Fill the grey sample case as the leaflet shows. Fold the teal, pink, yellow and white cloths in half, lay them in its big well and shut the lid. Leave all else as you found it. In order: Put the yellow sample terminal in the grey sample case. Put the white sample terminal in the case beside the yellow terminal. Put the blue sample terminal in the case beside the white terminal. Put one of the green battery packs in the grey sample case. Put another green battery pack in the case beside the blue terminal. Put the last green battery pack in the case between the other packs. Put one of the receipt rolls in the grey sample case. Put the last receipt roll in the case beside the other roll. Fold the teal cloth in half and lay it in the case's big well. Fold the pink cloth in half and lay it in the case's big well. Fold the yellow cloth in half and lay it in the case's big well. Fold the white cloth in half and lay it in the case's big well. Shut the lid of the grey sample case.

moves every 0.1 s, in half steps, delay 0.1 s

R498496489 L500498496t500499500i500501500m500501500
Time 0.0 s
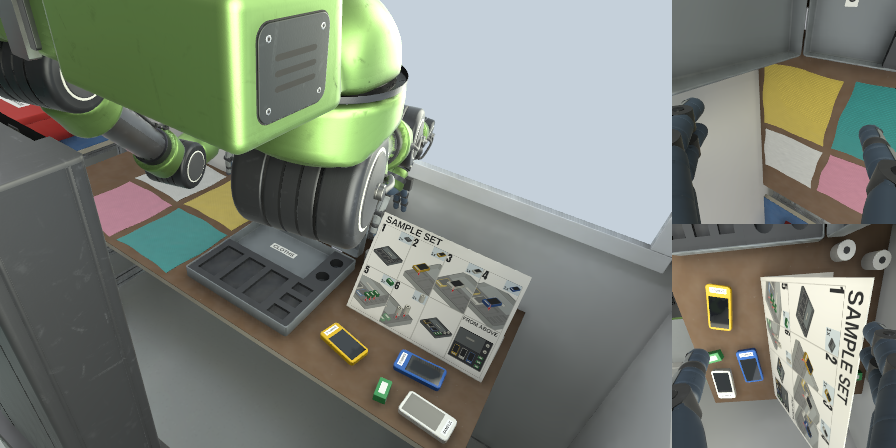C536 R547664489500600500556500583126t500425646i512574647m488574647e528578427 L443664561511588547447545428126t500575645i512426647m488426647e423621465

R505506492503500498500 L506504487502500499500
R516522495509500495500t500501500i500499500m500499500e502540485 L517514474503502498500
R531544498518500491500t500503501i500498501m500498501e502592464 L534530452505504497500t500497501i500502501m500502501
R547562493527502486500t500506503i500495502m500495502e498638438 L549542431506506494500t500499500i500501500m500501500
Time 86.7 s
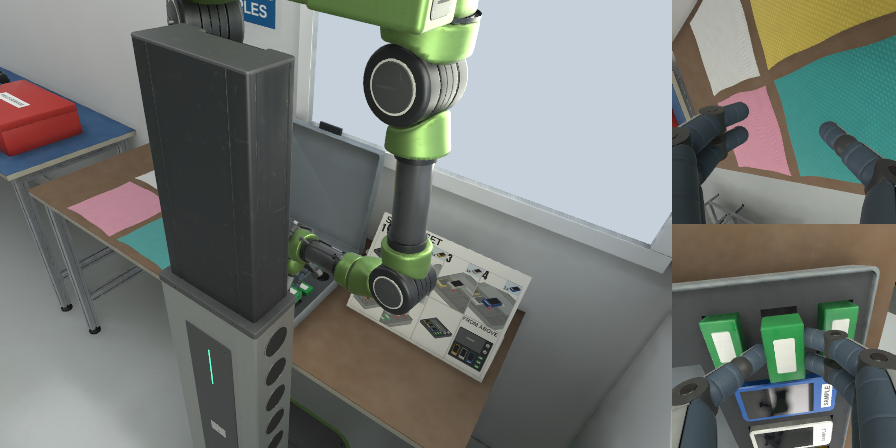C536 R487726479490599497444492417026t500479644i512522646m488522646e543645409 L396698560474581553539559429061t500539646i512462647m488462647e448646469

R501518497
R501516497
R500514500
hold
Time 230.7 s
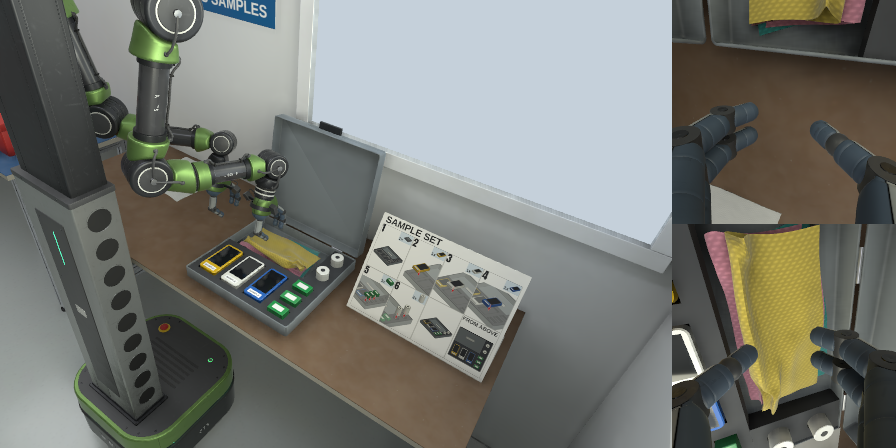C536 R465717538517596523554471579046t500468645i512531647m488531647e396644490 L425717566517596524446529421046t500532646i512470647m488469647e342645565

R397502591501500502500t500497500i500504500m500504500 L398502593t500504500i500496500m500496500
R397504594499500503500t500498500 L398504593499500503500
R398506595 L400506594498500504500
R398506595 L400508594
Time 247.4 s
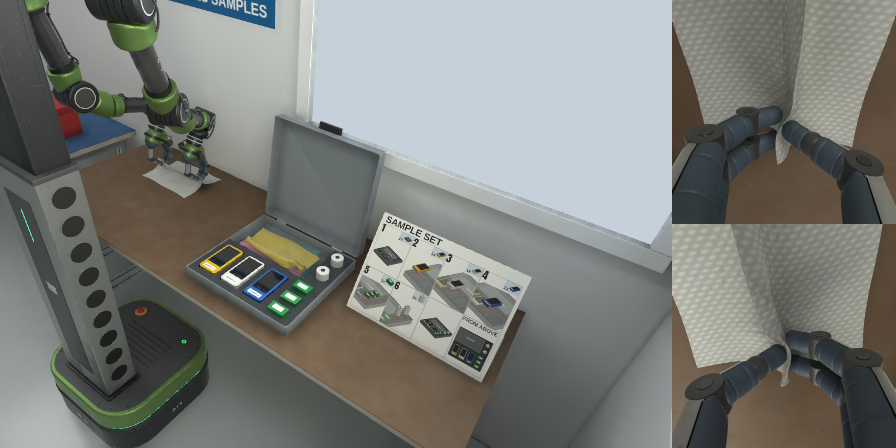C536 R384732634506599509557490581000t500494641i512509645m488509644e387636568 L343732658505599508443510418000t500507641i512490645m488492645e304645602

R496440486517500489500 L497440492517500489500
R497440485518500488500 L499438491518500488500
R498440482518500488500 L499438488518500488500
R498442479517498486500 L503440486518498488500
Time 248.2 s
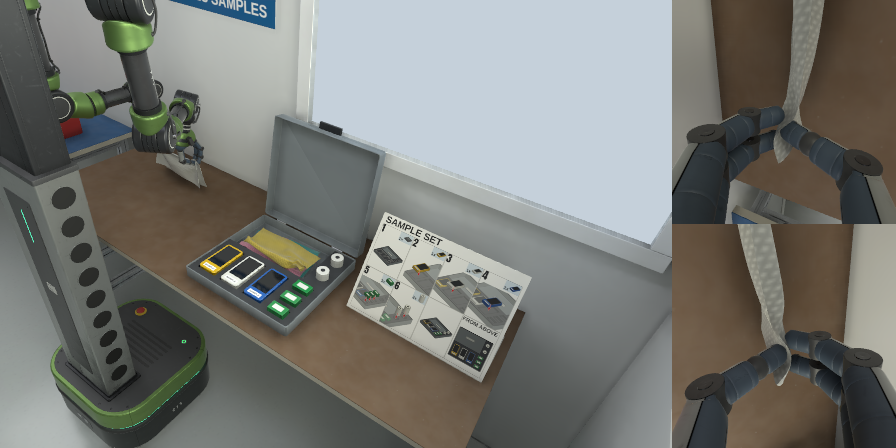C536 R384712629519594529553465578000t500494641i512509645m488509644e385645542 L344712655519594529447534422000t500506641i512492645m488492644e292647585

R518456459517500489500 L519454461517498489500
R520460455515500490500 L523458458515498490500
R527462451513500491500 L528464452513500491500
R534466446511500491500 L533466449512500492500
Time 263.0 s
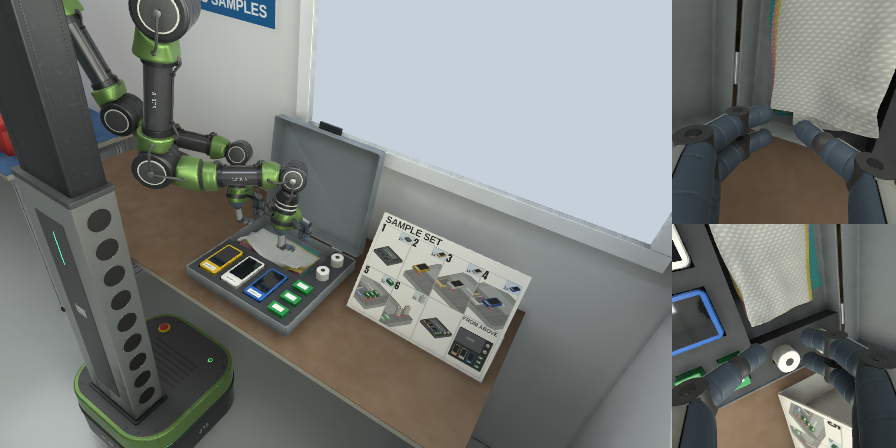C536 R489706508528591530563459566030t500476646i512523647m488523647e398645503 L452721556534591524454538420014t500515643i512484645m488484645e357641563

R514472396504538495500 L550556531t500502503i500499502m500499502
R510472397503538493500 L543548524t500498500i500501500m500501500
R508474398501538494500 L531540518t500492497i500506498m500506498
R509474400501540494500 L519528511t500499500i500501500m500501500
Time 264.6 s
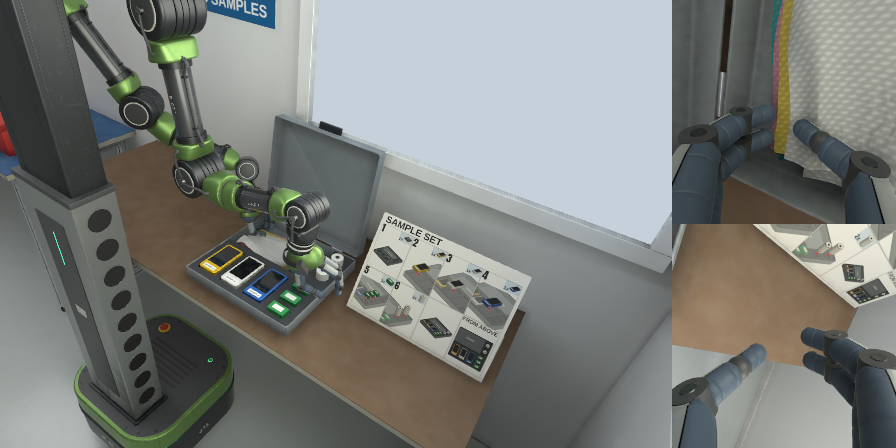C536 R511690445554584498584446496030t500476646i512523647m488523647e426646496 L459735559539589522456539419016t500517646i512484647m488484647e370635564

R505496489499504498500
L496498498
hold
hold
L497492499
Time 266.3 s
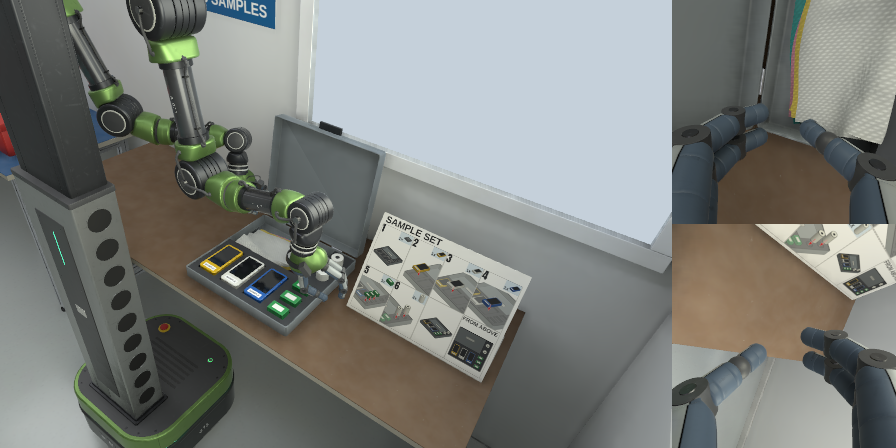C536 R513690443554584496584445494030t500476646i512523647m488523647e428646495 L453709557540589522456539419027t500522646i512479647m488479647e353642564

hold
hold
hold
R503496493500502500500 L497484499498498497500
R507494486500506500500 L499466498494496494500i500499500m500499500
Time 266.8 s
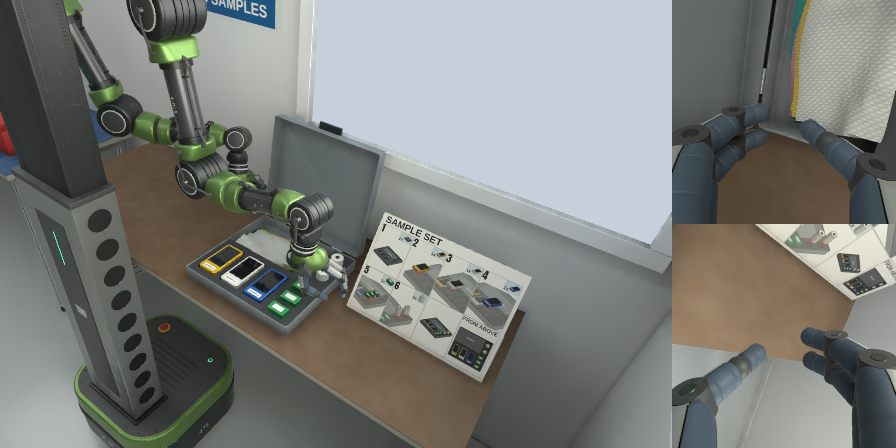C536 R513690443554584496584445494030t500476646i512523647m488523647e428646495 L453708557539589522456539419027t500522646i512479647m488479647e353642564

R516492474501510497500 L502444499489496491500
R523492465501514497500 L503428498485494486500t500501500
R526490460501516497500 L503418498483494485500
R528490459499516498500 L503416498482494483500
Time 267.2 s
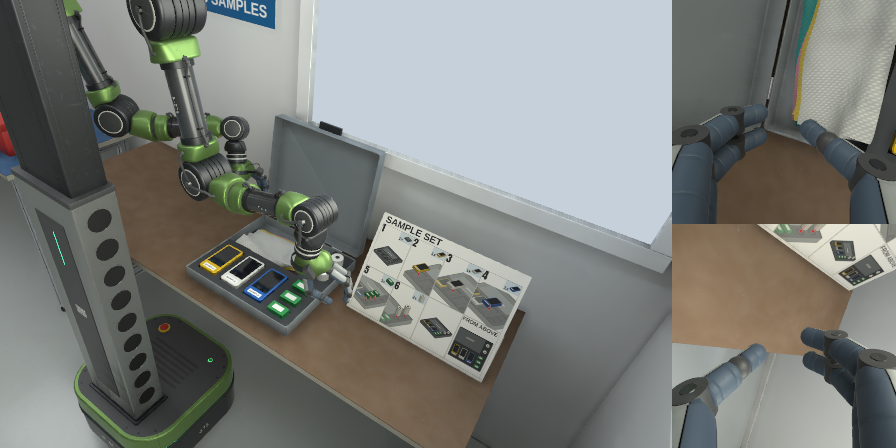C536 R516689438555583493583445489030t500476646i512523647m488523647e431645492 L454699557544588517461536416028t500523646i512478647m488478647e351643564

R530488458499516498500 L505414497482494483500
R531488460499514498500 L505416497482494483500m500499500
R531488460499514498500 L509416499482494483500
R531488460499514498500 L513418501479494483500
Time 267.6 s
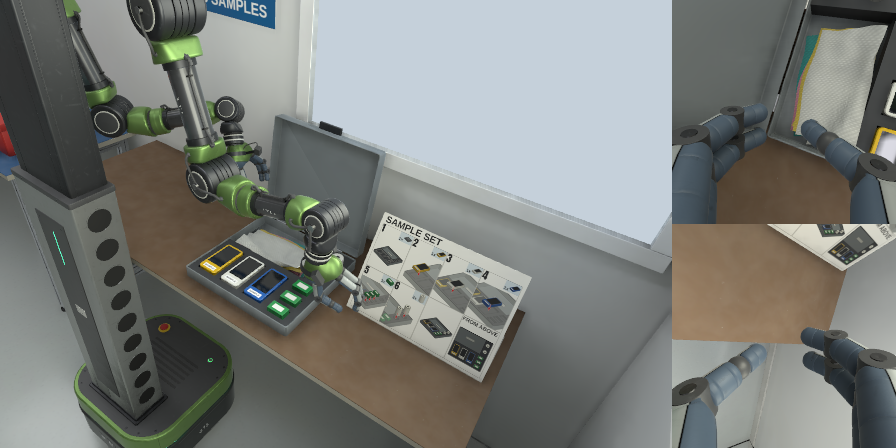C536 R522687431555583487581444482030t500476646i512523647m488523647e437643488 L456684556552585509467530410029t500523646i512478647m488478647e347644565

R531490460499514498500 L516420502479494483500
R532488459501512497500 L519420504479492483500
R534488460501512497500 L522420504480494482500
R535488459499512498500 L523420506482494483500
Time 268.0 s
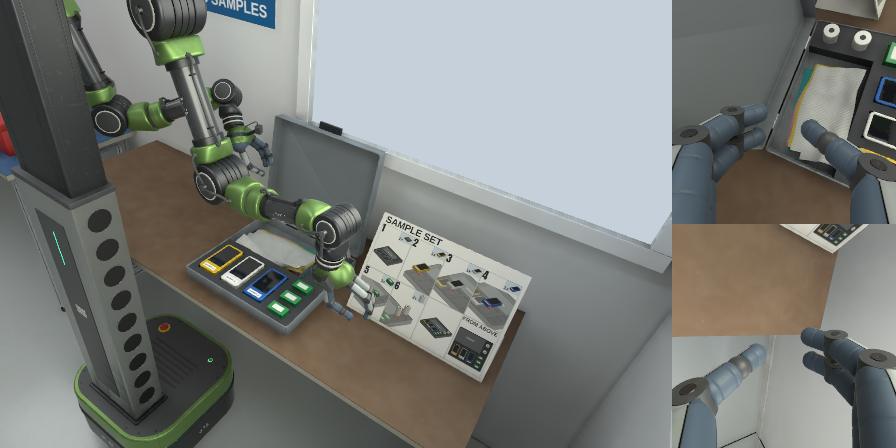C536 R528686424554582483579443476030t500476646i512523647m488523647e443640483 L459670556560580501473521406029t500523646i512478647m488477647e347644567

R534488460499510498500 L526420507482494483500
R535488459499510498500 L531418506483494485500
R535488459500510500500 L536416507483494485500
R535488459500510500500 L542414508484494484500
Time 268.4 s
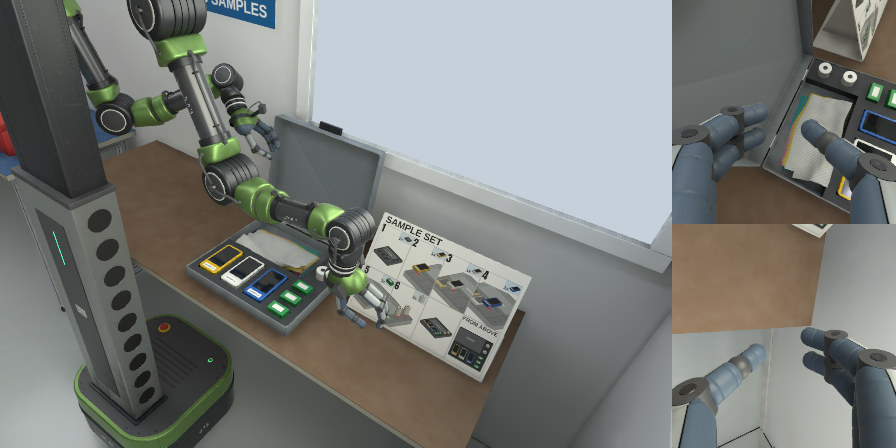C536 R534684417554582479576443471030t500476646i512523647m488523647e449637477 L465656557567574495478513403029t500523646i512478647m488477647e350643568

R535488459500510500500 L547418512485494486500
R535488459500508500500 L552424516487496487500
R538486460500508500500 L556432518489496491500
R538486460500508500500 L562440524490498492500
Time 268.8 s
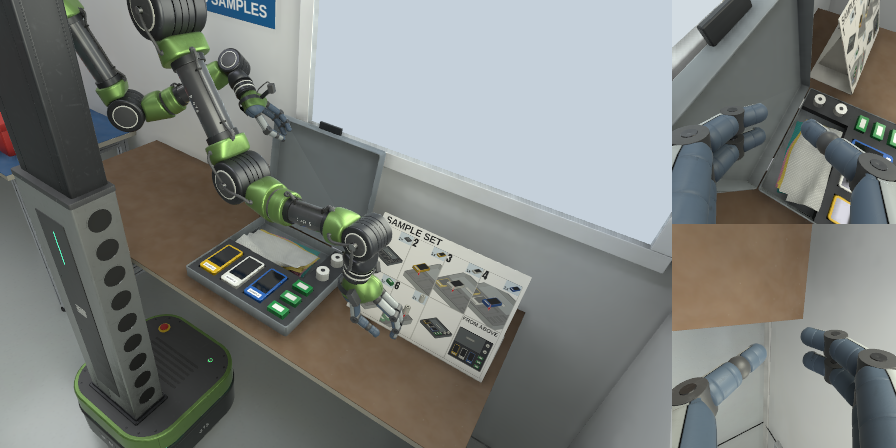C536 R541683410552582477575443467030t500476646i512523647m488523647e456631471 L474642559573568491482506402029t500523646i512478647m488477647e357641570

R540486459500508500500 L572448531493498493500
R540488459499508498500 L579456538494498494500
R540488459499506498500 L582468543497498495500
R538488460500506500500 L581480549
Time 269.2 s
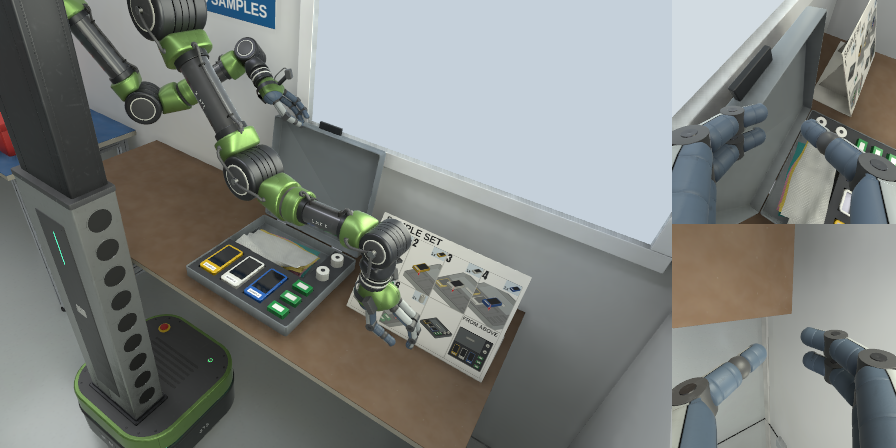C536 R548681403551582474573443463030t500476646i512523647m488523647e464624465 L487634565576565489484502401029t500523646i512478647m488477647e369635573

R535486462500506500500 L573492547
R529488468 L560500542
R522490475 L544504533
R515492483500502500500 L531504525
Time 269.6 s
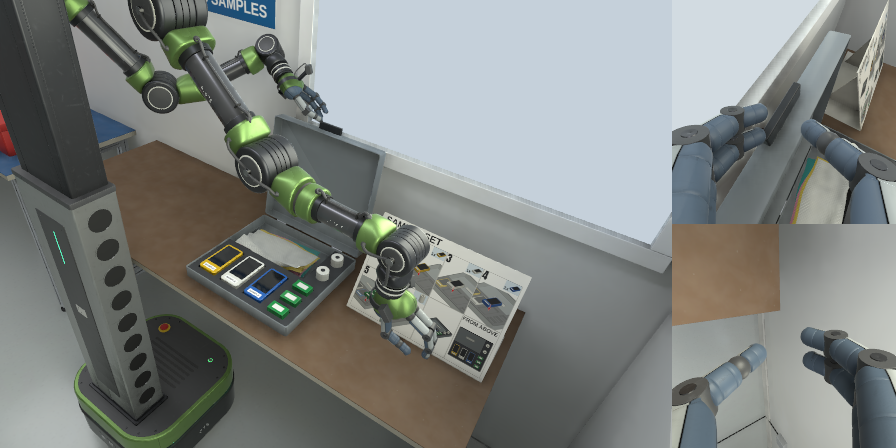C536 R555679396550582472572443461030t500476646i512523647m488523647e471614459 L500633573576564489484502401029t500523646i512478647m488477647e380628578

L517502515
R499494496 L504500507
hold
hold
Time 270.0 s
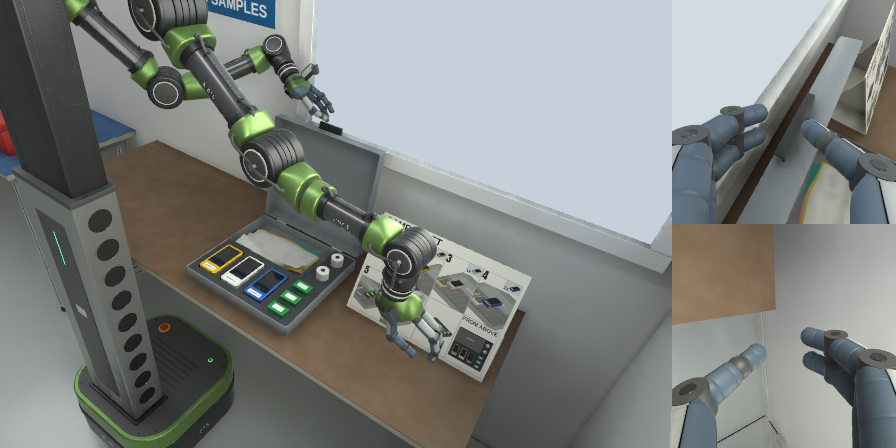C536 R557679395550582472572443460030t500476646i512523647m488523647e474610457 L503633575576564489484502401029t500523646i512478647m488477647e383624580

R496498501
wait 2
L498510497
L497520495
L496528493
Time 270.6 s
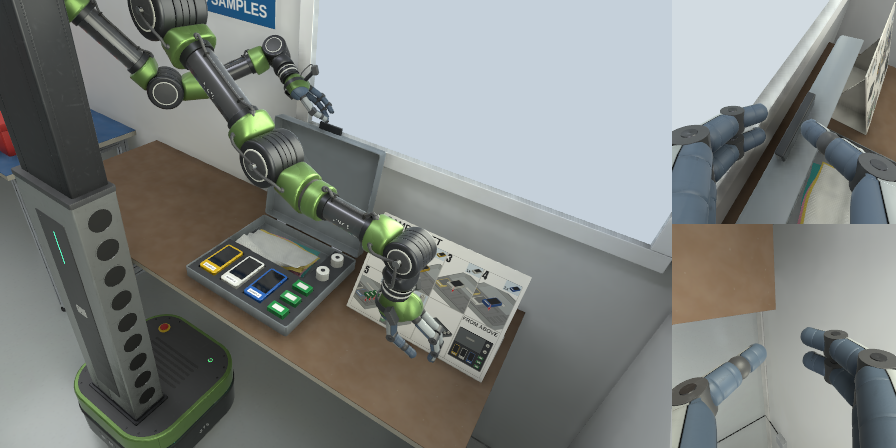C536 R557679395550582472572443460030t500476646i512523647m488523647e474609457 L503634575576564489484502401029t500523646i512478647m488477647e383625580

L496528493
L497524495
L497518495t500498500m500501500
L498510497i500502500m500502500
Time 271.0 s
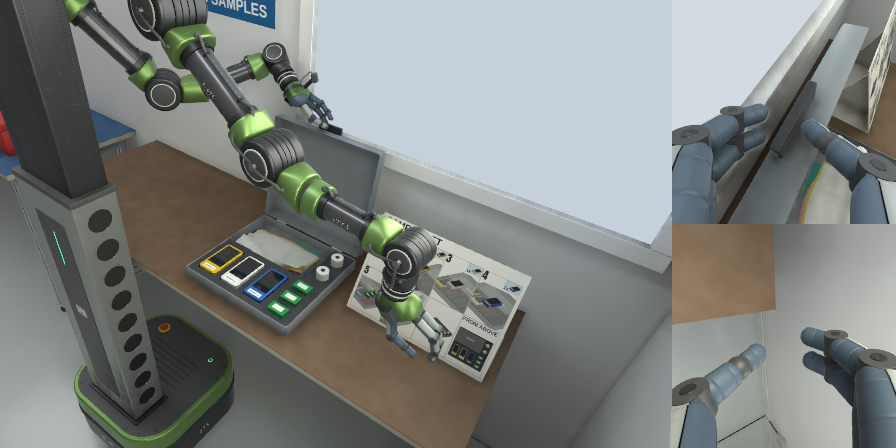C536 R557679395550582472572443460030t500476646i512523647m488523647e474609457 L503639574576564489484502401029t500523646i512478647m488477647e382626579

L498504497t500497500i500504500m500504500
L499500498t500496498i500503499m500503499
L499500498t500498500i500502500m500503500
L499498498t500499500
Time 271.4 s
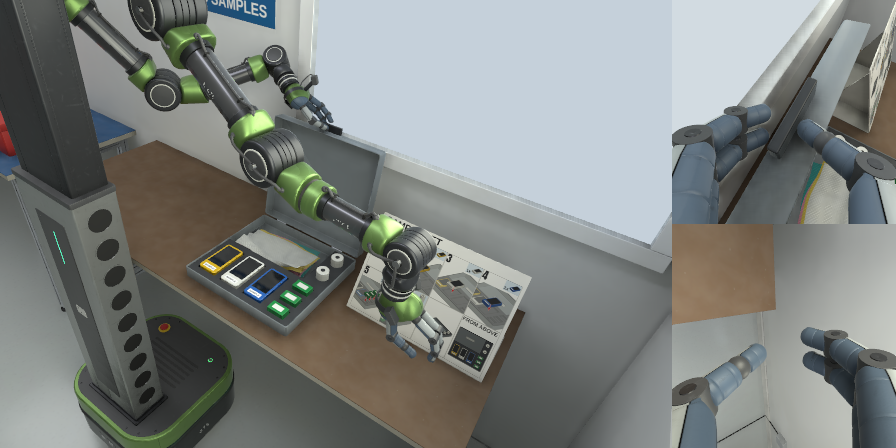C536 R557679395550582472572443460030t500476646i512523647m488523647e474609457 L504640574576564489484502401022t500519645i512481646m488480646e382626579

hold
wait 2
L491496494502502499500
L487496487503502498500
L482494476504504495500
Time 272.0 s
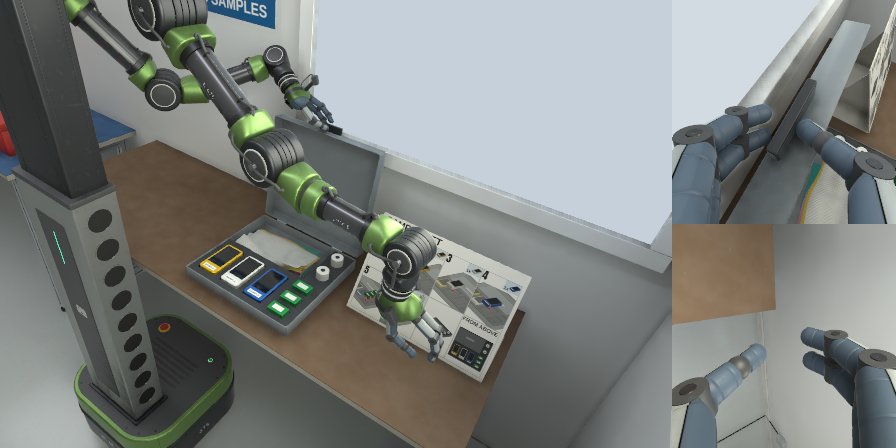C536 R557679395550582472572443460030t500476646i512523647m488523647e474609457 L504640574576564489484502401021t500519646i512481647m488482647e382626579

L476492468507506493500
L470490460509508492500
L467490455512508492500
L464492450512508492500
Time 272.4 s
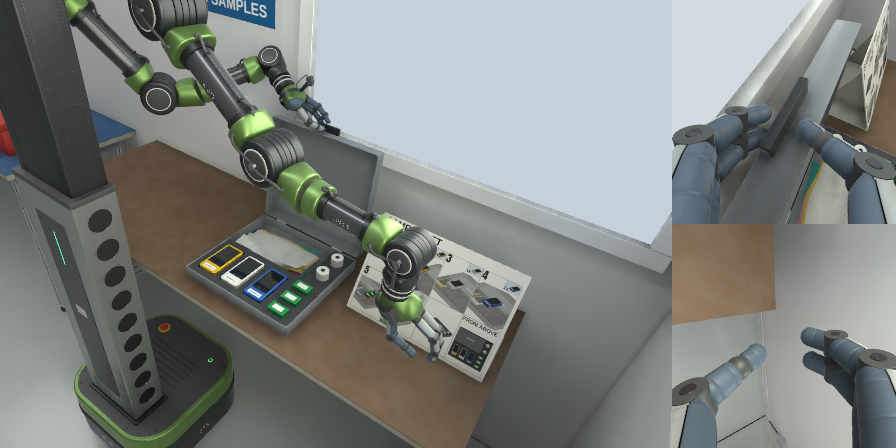C536 R557679395550582472572443460030t500476646i512523647m488523647e474609457 L500639569578561489481507402022t500519646i512481647m488481647e379629576

L461494446513510491500
L459496443514512488500
L456498438514512488500m500502499
L455500436515512490500
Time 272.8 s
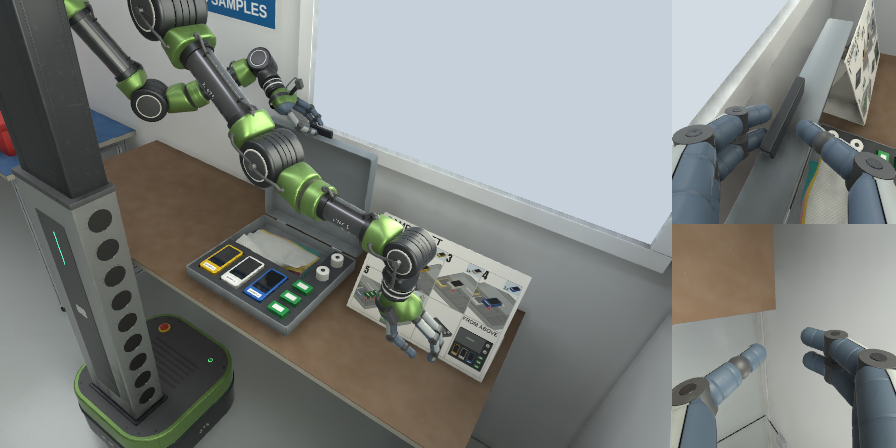C536 R557679395550582472572443460030t500476646i512523647m488523647e474609457 L495638560581558489476515404022t500519646i512481647m488481647e373633572

L455502436515512490500
L455504436518512490500
L455508436518512490500
L455510436518512490500
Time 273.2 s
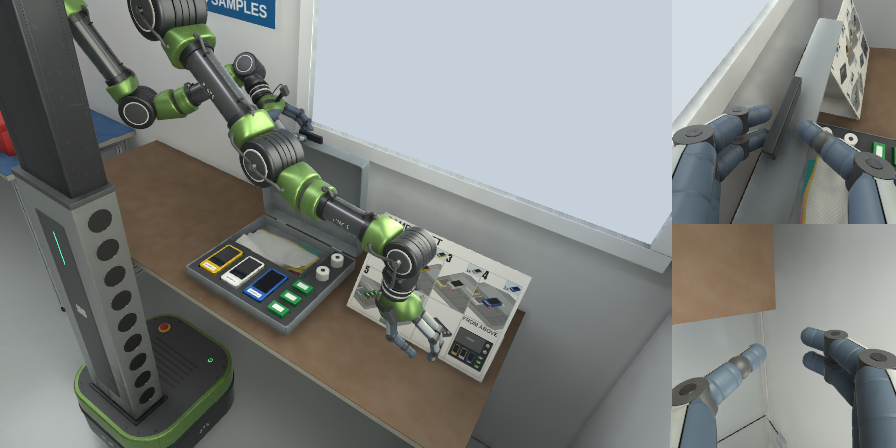C536 R557679395550582472572443460030t500476646i512523647m488523647e474609457 L487639549583554489471526408021t500519646i512481647m488482646e366637568

L455512436515512490500
L456514438516512492500
L457518440516512492500
L457520440516512492500
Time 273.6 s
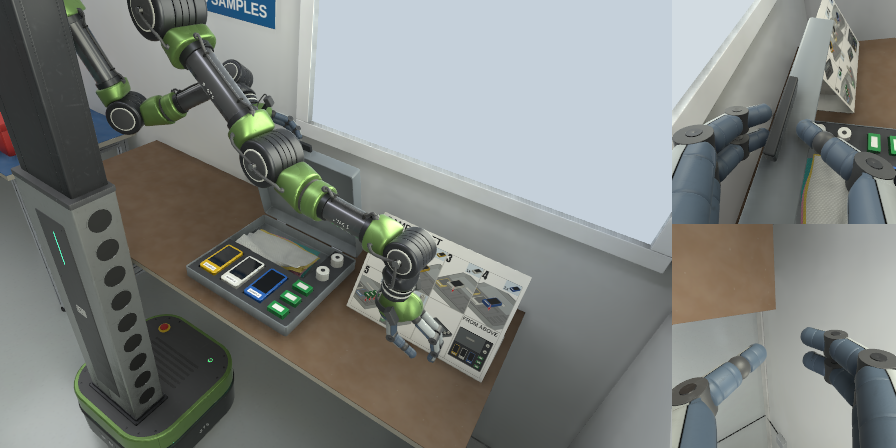C536 R557679395550582472572443460030t500476646i512523647m488523647e474609457 L480641538585550488466537414021t500519646i512481647m488482646e359640564

L457522440516512492500
L457526440519512492500
L458528441519512492500m500500501
L460528445517512493500
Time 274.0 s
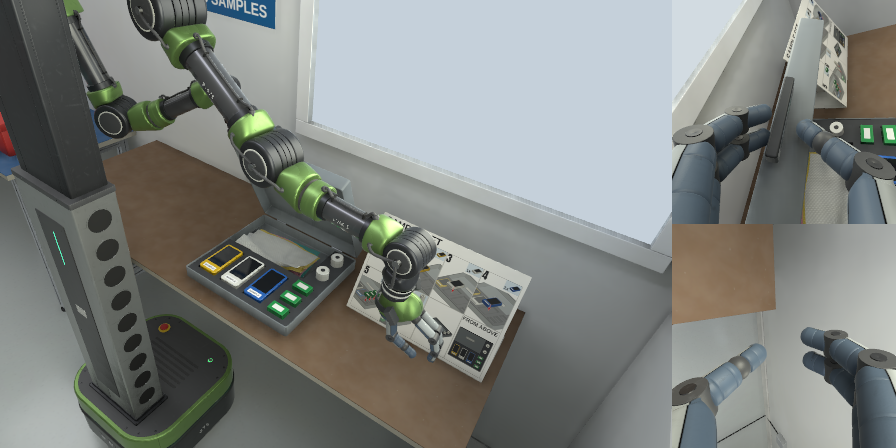C536 R557679395550582472572443460030t500476646i512523647m488523647e474609457 L473645528587548487462547420021t500519646i512481647m488482646e352642561

L464530450516510494500
L467528455514510493500
L469528458513508494500
L471526461512508497500
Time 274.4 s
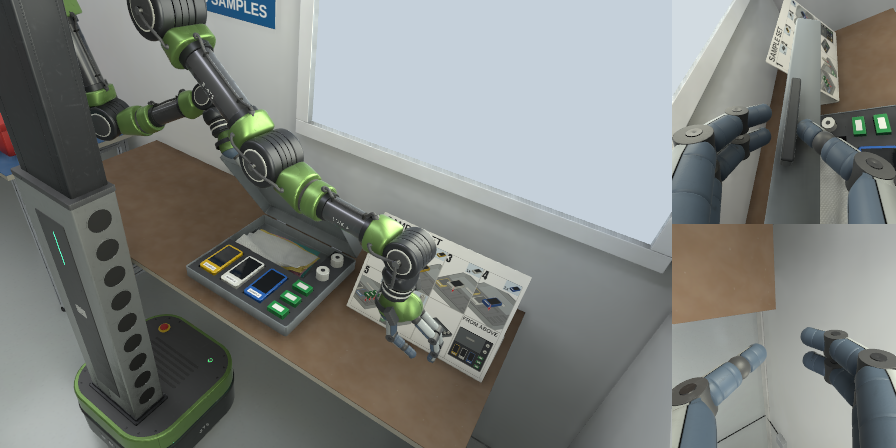C536 R557679394550582472572443460030t500476646i512523647m488523647e474609457 L467650519588545486459557428021t500519646i512481647m488482647e346644560

L474524465512508497500
L478522471509506496500
L482518476508506497500
L488510486
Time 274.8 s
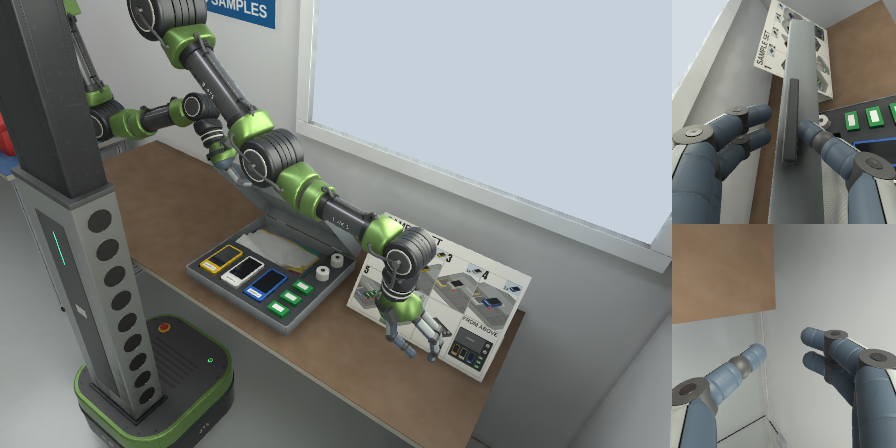C536 R557679394550582472572443460030t500476646i512523647m488523647e474609457 L463654512588544485458562434021t500520646i512481647m488482647e343645559

hold
hold
hold
L494506494503500498500
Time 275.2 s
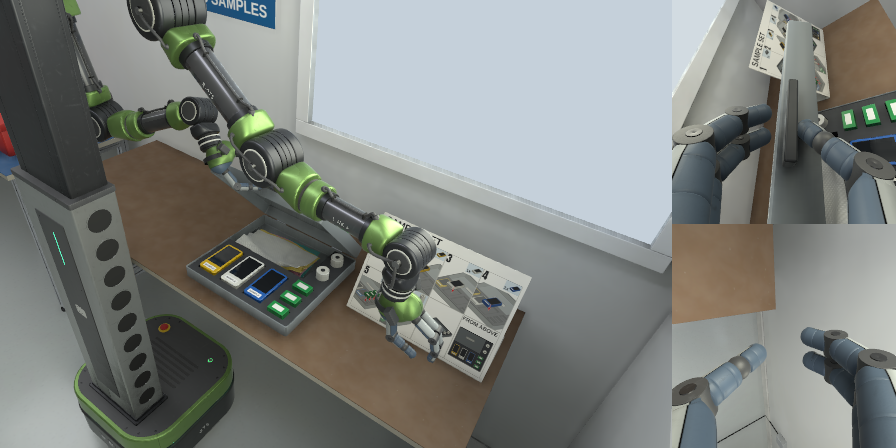C536 R557679394550582472572443460030t500476646i512523647m488523647e474609457 L462656510588544485457564436021t500520646i512481647m488482647e342645559

L489512488506502498500
L483520478508504497500
L479524473511506498500
L475532466512508497500
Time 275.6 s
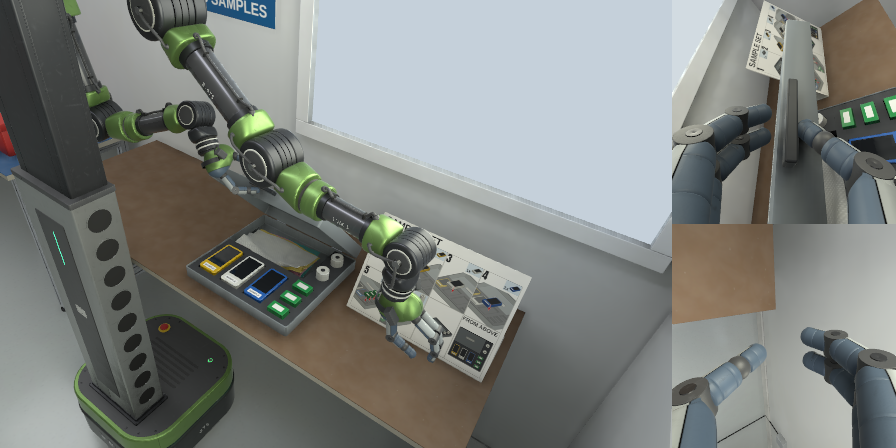C536 R557679394550582472572443460030t500476646i512523647m488523647e474609457 L460658508589544485457567439021t500520646i512481647m488482647e341645559

L473538463514508495500
L470546460517510496500
L469550458518510495500
L470554460518510495500
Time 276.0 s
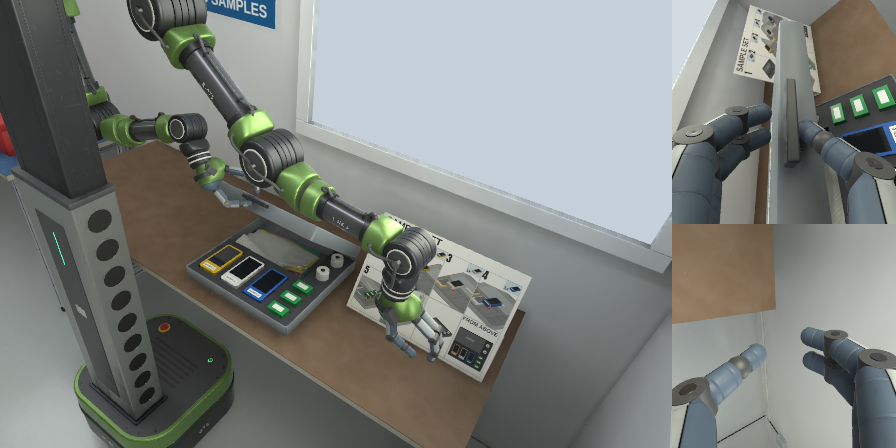C536 R557679394550582472572443460030t500476646i512523647m488523647e474609457 L456665501589543484456573447021t500520646i512481647m488482647e339645558

L470556460519510497500t500502499i500498500m500498499
L471556461519510497500t500503499
L474554462519508497500m500498500
L475556464519508497500t500501500
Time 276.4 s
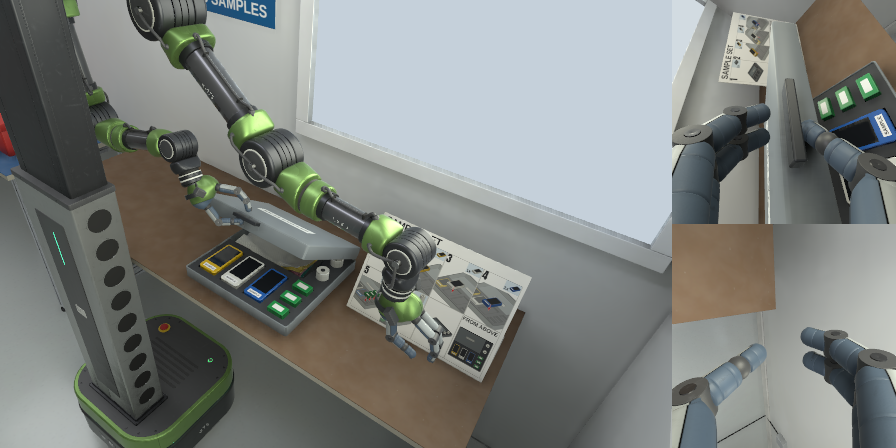C536 R557679394550582472572443460030t500476646i512523647m488523647e474609457 L452675494589542484455579459025t500522645i512480647m488481646e337646557

L477558465519508497500
L476562468519508497500t500499500
L477564470519508497500
L480566470521508498500t500498500
